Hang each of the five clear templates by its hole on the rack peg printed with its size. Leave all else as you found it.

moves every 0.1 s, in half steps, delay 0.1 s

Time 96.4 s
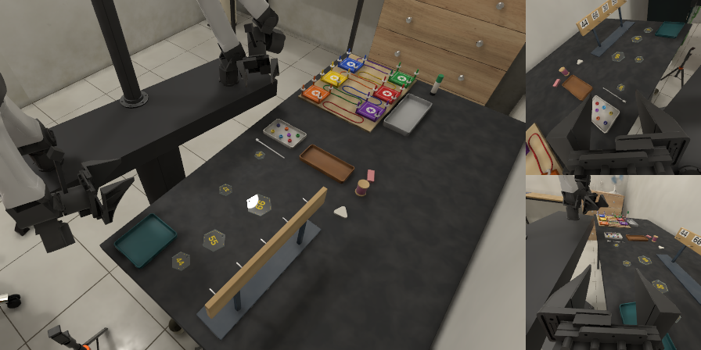C550 R422657388577524560563488423075 L502652466508551415401514499075

hold
L498498489501504494500
L496494472502510489500
L495490456502514482500
L492486448503516479500
L492486443502518477500
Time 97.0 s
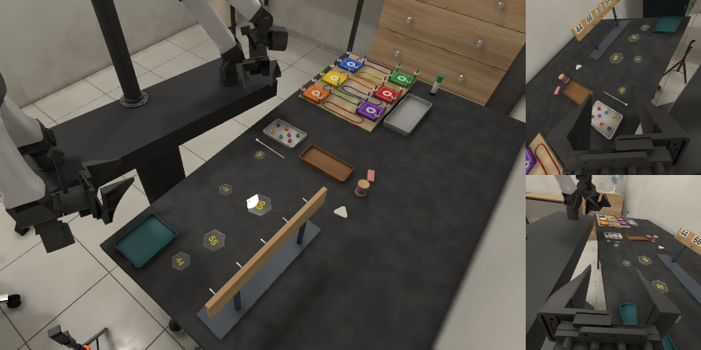C550 R422657388577524560563488423075 L500651459506553416403524508075

L491486439501522473500
L486492435503524472500
L482498433504526469500
L479504435505524468500
L478506433504524466500
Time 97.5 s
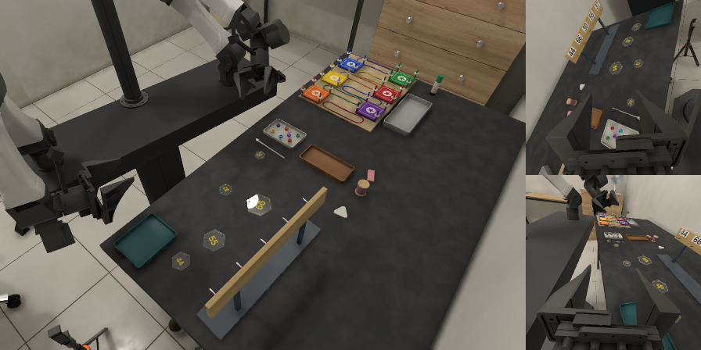C550 R422657388577524560563488423075 L497649444502554416415546527075

L476510434504526466500
L477512436504526466497
L476514437507526467500
L477512436506526465496
L477512436506528465500
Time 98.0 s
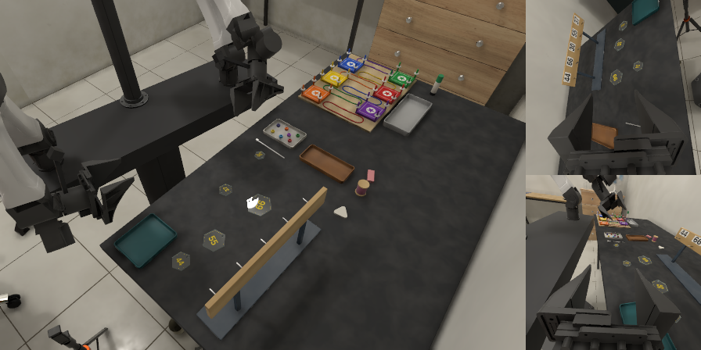C550 R422657388577524560563488423075 L491652429499558418438564546071

L477514439504528466500
L476516437503528465500
L475516435503526465500
L476516434505526463500
L476518437505528463497
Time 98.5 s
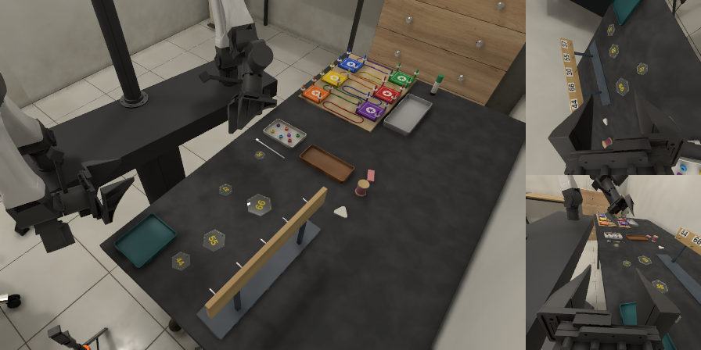C550 R422657388577524560563488423075 L485656415497561421469575559071

L476520437505528463500
L474518438504528466500
L475518435504526466500
L473518436504528466500
L476522437505528463500
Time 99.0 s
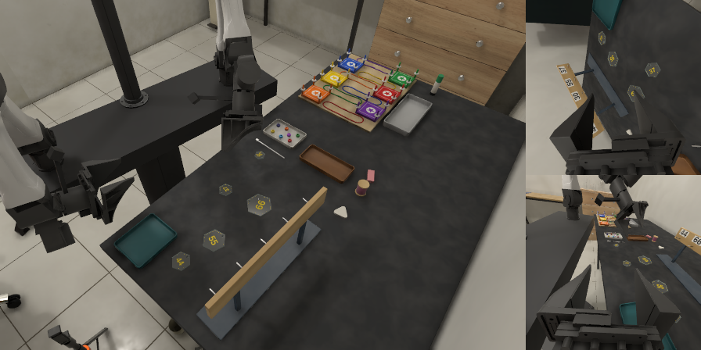C550 R422657388577524560563488423075 L478660398497565424508576565068

L475522440506528465500
L475524440506526465500
L473524441506526465497
L475526443506528465500
L475524443507528467500
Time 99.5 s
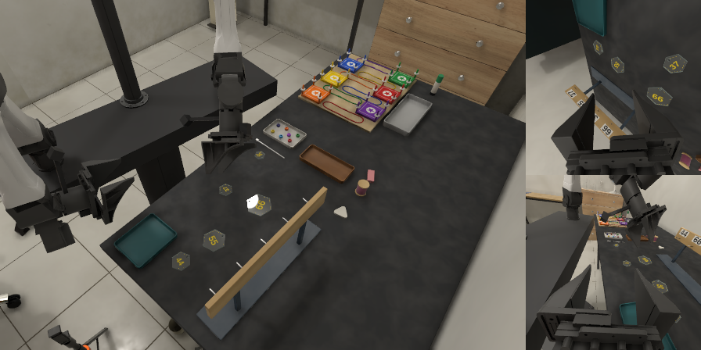C550 R422657388577524560563488423075 L472665384500568427543566561065

L473522444507528467500
L473522444507526467500
L476522444506526465500
L473522441508528464500
L473524441508528464500
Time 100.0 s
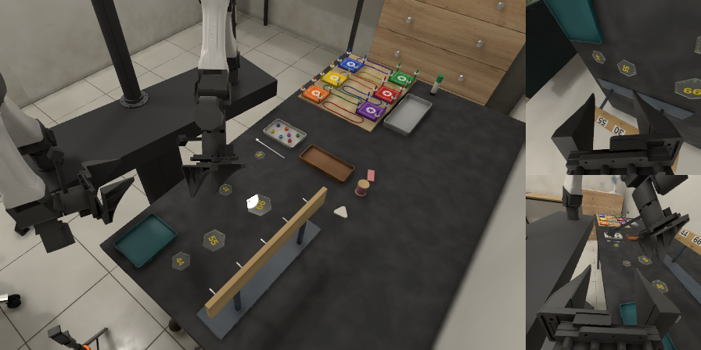C550 R422657388577524560563488423075 L465670370503571430571548551065

L475526443506528465497
L476528444507528467497
L476528442507528467500
L476528442506526465500
L476530442508526464500
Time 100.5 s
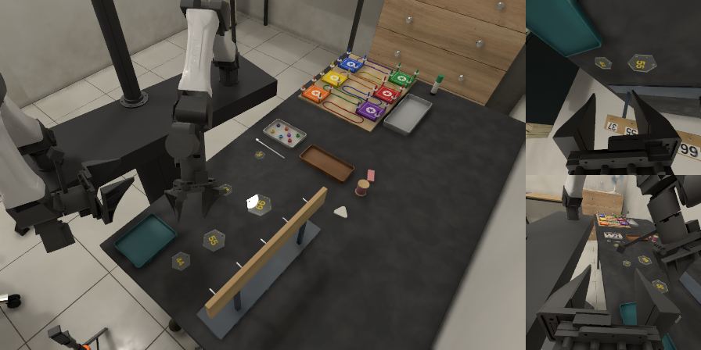C550 R422657388577524560563488423075 L460674357507572431589526536062

L475534443508526464500
L475538443506528465500
L482544454506522472500
L488552470506516480500
L493546486
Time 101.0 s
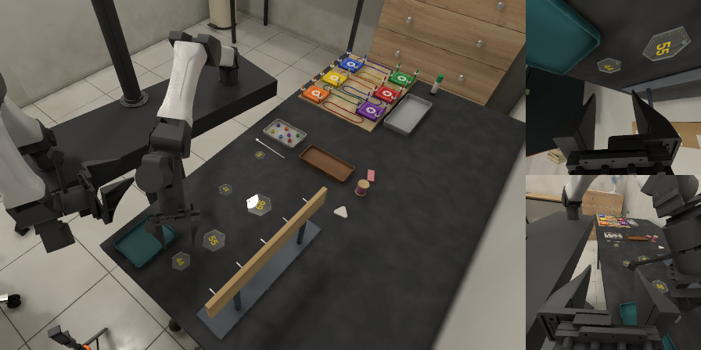C550 R422657388577524560563488423075 L454683345511573432598503519062

hold
hold
hold
L500522500501502497500
L498538501
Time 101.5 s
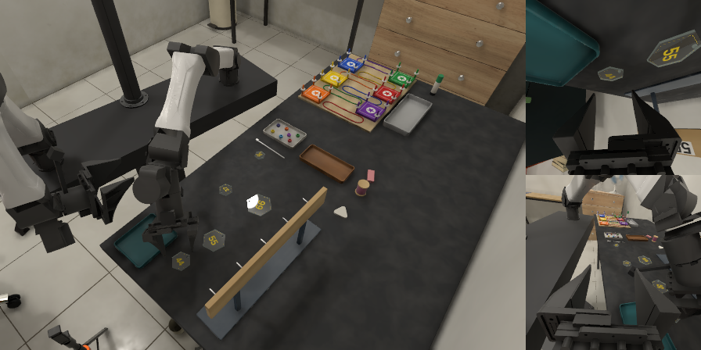C550 R422657388577524560563488423075 L454687344511573433598501517062

L501540502
L501532502
L500528500
L501526502
L503518501
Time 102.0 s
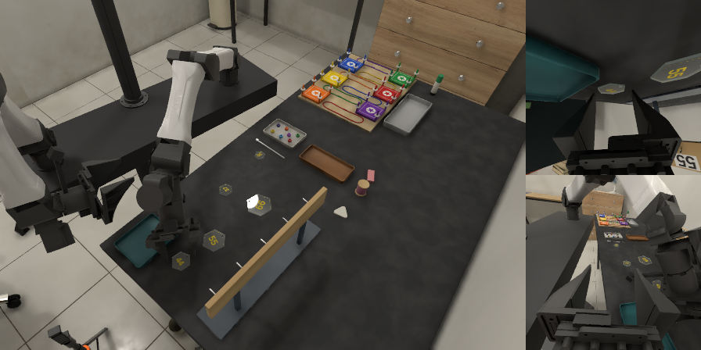C550 R422657388577524560563488423075 L454694345511573433599501517062

hold
hold
L500506500502500499476
hold
L503506501
hold
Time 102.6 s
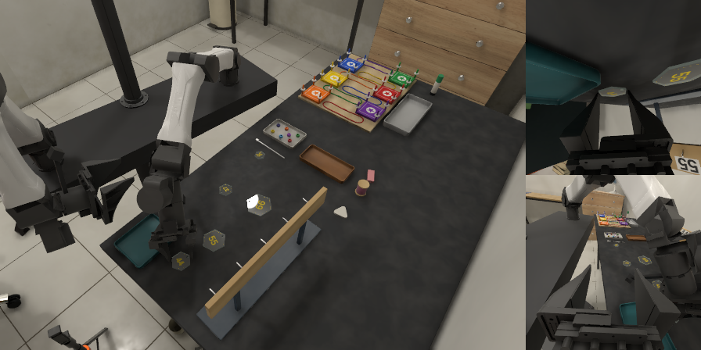C550 R422657388577524560563488423075 L454695344511573433599501517043

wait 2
L509478506500502493490
L517450511500506488500
L534438519497514478500
L545446525496520469500
L555462529495522463500
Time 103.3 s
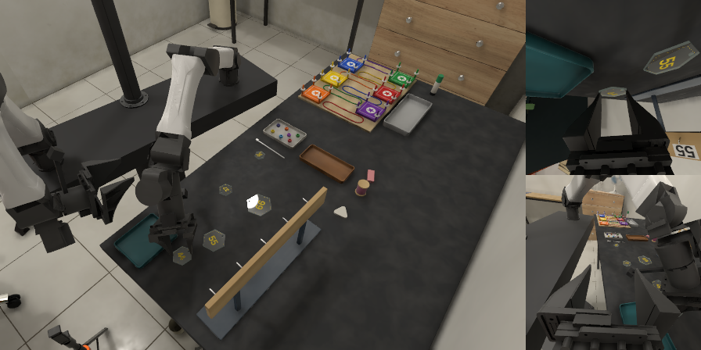C550 R422657388577524560563488423075 L457687347513572431599492511043

L557470529492524462500
L559474528492524462500
L561476527492524462500
L560478526492524462500
L561480527492524462500
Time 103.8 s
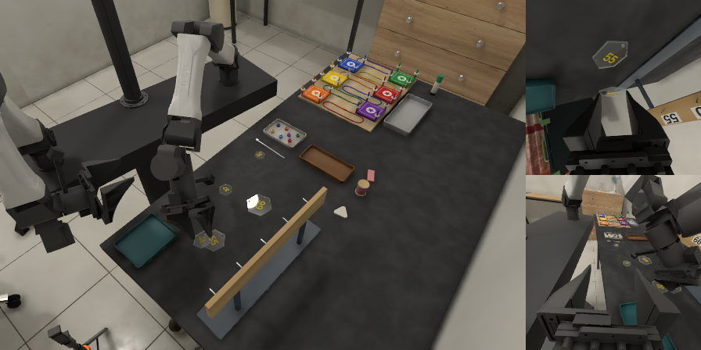C550 R422657388577524560563488423075 L472681354520562424591460491043

L561480527492524462500
L559478528492524462500
L555478529492524462500
L554478532492526462500
L554478532494526461500
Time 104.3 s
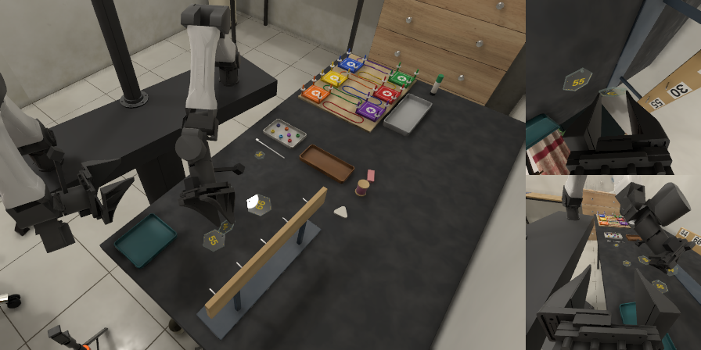C550 R422657388577524560563488423075 L484678361522553418574436479043

L555478529492526462500
L554478527493524464500
L552478528493526464500
L552478528492526462500
L552480528492526462500
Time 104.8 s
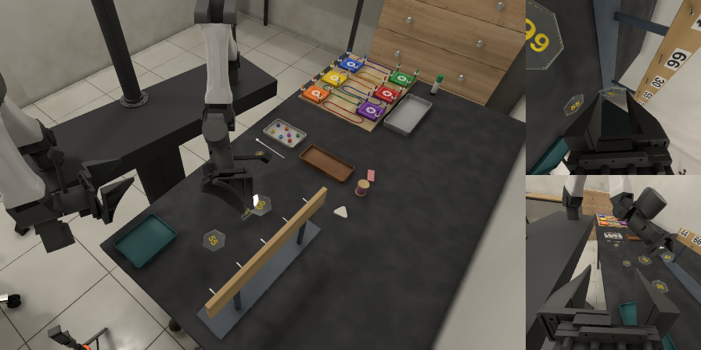C550 R422657388577524560563488423075 L497674368519543411546417470043

L555480529492524462500
L555478529492524462500
L555478526493524464500
L553478523493524464500
L553482518494522468500
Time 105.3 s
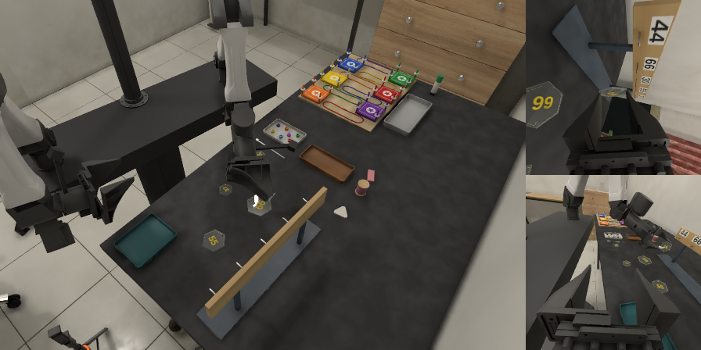C550 R422657388577524560563488423075 L512670376511533406510406468043

L550486510494520473500
L544496495496512483500
L538502482
L524502482
hold
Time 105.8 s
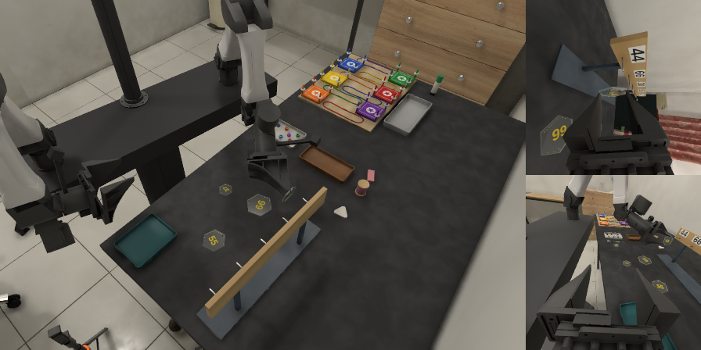C550 R422657388577524560563488423075 L521668375507529404495404471043

hold
hold
L503502493
L507502488
L508500487
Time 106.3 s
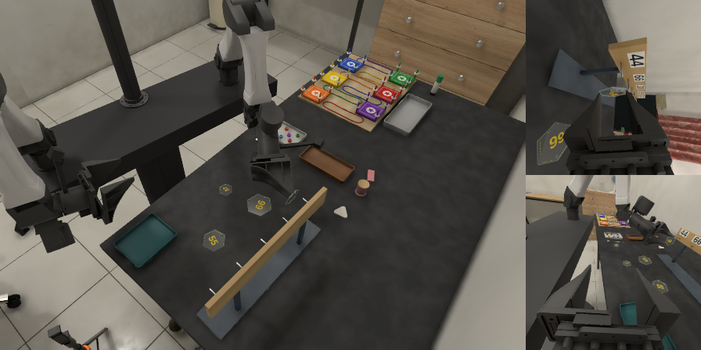C550 R422657388577524560563488423075 L523668373507528404495404471043

L510502489
L510504489
L508506490
L506504494
hold
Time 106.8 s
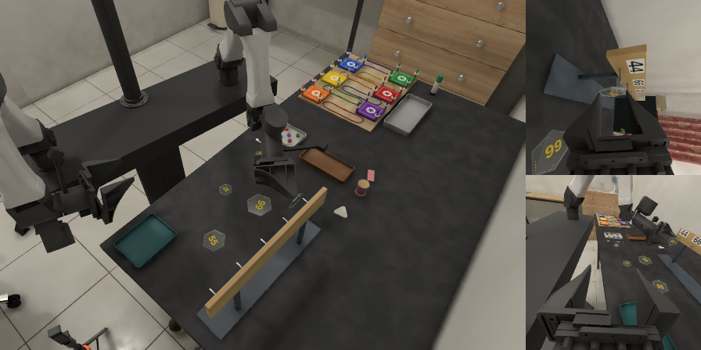C550 R422657388577524560563488423075 L525668371507529404495404471043

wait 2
L502504499
L503506498
L507506496
L508506495
L508506495
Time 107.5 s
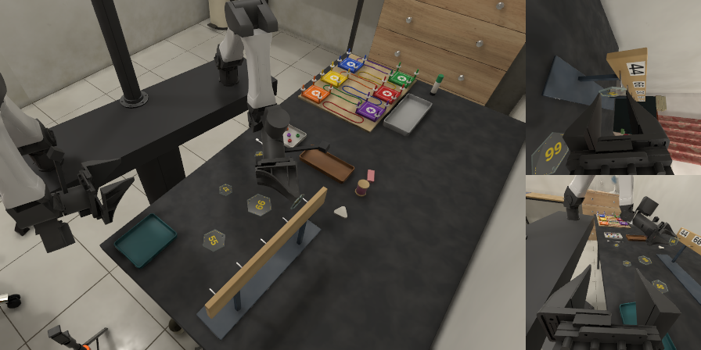C550 R422657388577524560563488423075 L526668370507528404495404471043

L507506493
L504506495
hold
hold
hold
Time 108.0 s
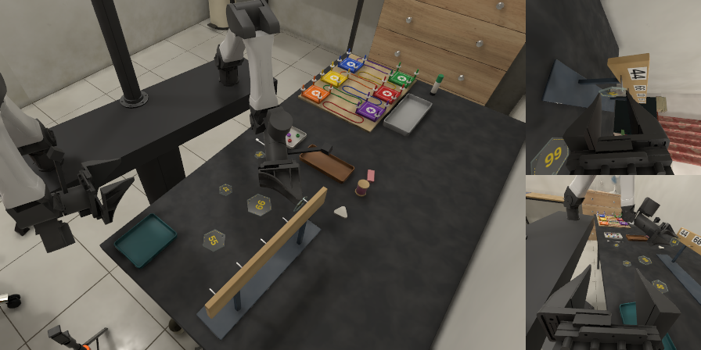C550 R422657388577524560563488423075 L527669369507529404495404471043

L505504497
L510506493
L513506491
L511506491
L506504494
L503504498
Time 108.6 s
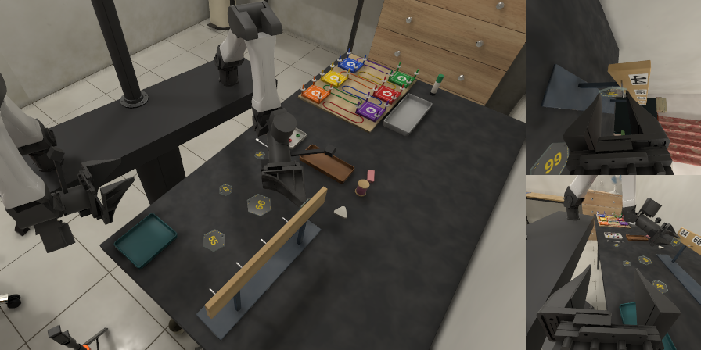C550 R422657388577524560563488423075 L529669368507528404495404471043

hold
hold
L500504500502502499515
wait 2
L500504500500500500500
hold
